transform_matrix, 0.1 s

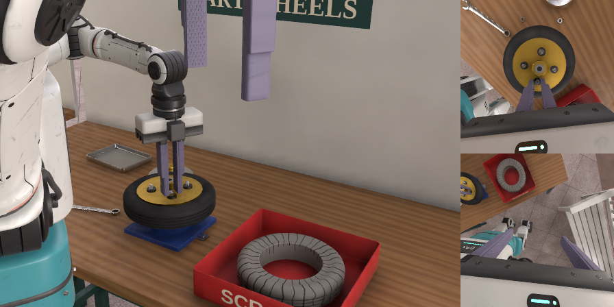R 280 -277 492, 0 0 -100, 0 -100 0, 128. L 388 195 121, 0 1 -100, 100 4 0, 18. Base. Camera 53 -747 620, 41 82 -39, 90 -44 1
right matrix: 1.000 -0.002 0.001 0.280 -0.002 -1.000 0.000 -0.277 0.001 0.000 -1.000 0.492; gripper: 0.128
left matrix: -0.035 0.999 -0.002 0.388 0.999 0.035 0.006 0.195 0.006 -0.001 -1.000 0.121; gripper: 0.018
base: 0.000 0.000 0.000

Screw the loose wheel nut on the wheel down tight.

right matrix: 1.000 -0.002 0.001 0.280 -0.002 -1.000 0.001 -0.277 0.001 -0.001 -1.000 0.492
left matrix: -0.122 0.992 0.005 0.388 0.992 0.122 0.002 0.195 0.001 0.005 -1.000 0.117; gripper: 0.000
